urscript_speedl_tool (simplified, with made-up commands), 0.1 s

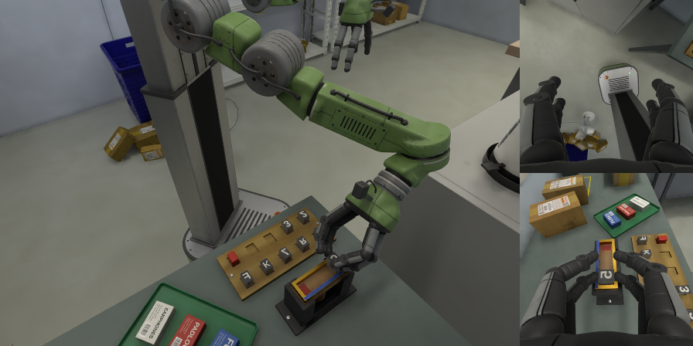R 112 502 295, -63 61 -48, -55 8 83, 20, tips 18 -18 146, 18 18 146, -18 19 147, -18 -20 147. L 240 367 835, 2 100 -8, -57 -6 -82, 126, tips 18 74 147, 18 -74 147, -18 -74 147, -18 74 147. Base. Camera 1416, -3 69 72, 100 5 0

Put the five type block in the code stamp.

right: speedl(in_tool([-0.018, -0.011, 0.007, -0.14, 0.02, -0.18]), a=5)
right: rq_move(215)
right: set_thumb([0.000, 0.000, 0.000])
right: set_index([0.000, 0.000, 0.000])
right: set_middle([0.000, 0.000, 0.000])
right: set_ring([0.000, 0.000, 0.000])
left: speedl(in_tool([0.004, 0.000, 0.001, 0.00, 0.00, 0.00]), a=5)
left: rq_move(0)
left: set_thumb([0.000, 0.000, 0.000])
left: set_index([0.000, 0.000, 0.000])
left: set_middle([0.000, 0.000, 0.000])
left: set_ring([0.000, 0.000, 0.000])
set_base([0.000, 0.000, 0.00])
